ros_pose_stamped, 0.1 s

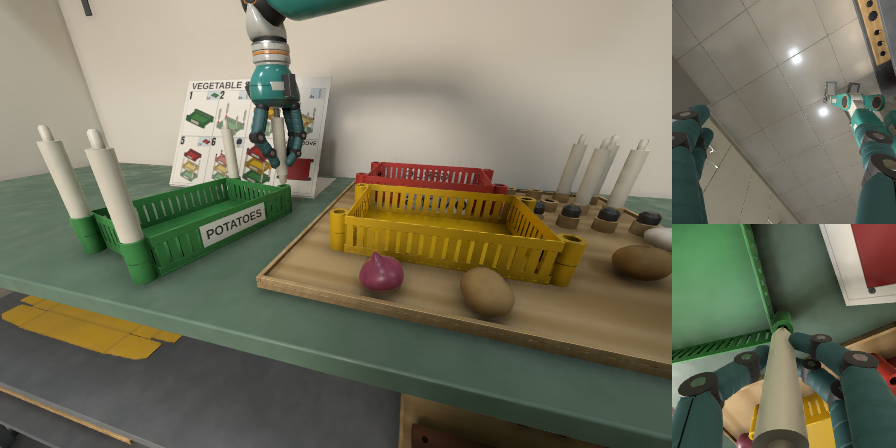R 603 -313 968, -2 -2 -100, 14 -99 2, 10, tips 0 -18 145, 12 12 146, -12 5 146. L 235 522 1116, 0 0 -100, 0 -100 0, 126, tips 0 75 145, 12 -74 147, -12 -74 147. Base. Head -42 24. Camera 176 -62 1050, 68 -61 -41, -67 -74 0
right_pose: {position: {x: 0.6028, y: -0.3126, z: 0.9684}, orientation: {x: 0.998, y: 0.069, z: -0.010, w: 0.010}}
right_gripper: {position: 0.0099}
right_thumb: {thumb_x: 0.0000, thumb_y: -0.0183, thumb_z: 0.1446}
right_index: {index_x: 0.0115, index_y: 0.0122, index_z: 0.1460}
right_middle: {middle_x: -0.0115, middle_y: 0.0052, middle_z: 0.1458}
left_pose: {position: {x: 0.2346, y: 0.5218, z: 1.1157}, orientation: {x: -1.000, y: 0.000, z: 0.000, w: 0.000}}
left_gripper: {position: 0.1261}
left_thumb: {thumb_x: 0.0000, thumb_y: 0.0751, thumb_z: 0.1454}
left_index: {index_x: 0.0115, index_y: -0.0740, index_z: 0.1466}
left_middle: {middle_x: -0.0115, middle_y: -0.0740, middle_z: 0.1466}
base: {forward: 0.0000, left: 0.0000, turn_left: 0.000}
head: {pan: -0.733, tilt: 0.419}

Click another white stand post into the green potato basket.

right_pose: {position: {x: 0.6035, y: -0.3133, z: 0.9585}, orientation: {x: 0.998, y: 0.069, z: -0.012, w: 0.012}}
right_gripper: {position: 0.0001}
right_thumb: {thumb_x: 0.0000, thumb_y: -0.0004, thumb_z: 0.1366}
right_index: {index_x: 0.0115, index_y: -0.0038, index_z: 0.1390}
right_middle: {middle_x: -0.0115, middle_y: -0.0049, middle_z: 0.1415}
left_pose: {position: {x: 0.2341, y: 0.5217, z: 1.1161}, orientation: {x: -1.000, y: 0.001, z: 0.000, w: 0.000}}
